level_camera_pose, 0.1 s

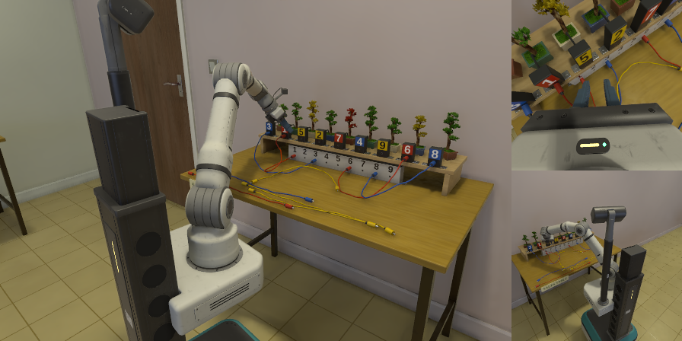R 129 391 1507, 58 79 18, 31 -1 -95, 26. Base. Camera 568, -1 36 93, 100 4 0
R532598627558579518531499405026 B500500500

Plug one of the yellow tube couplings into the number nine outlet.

R536598620561579507513499401026
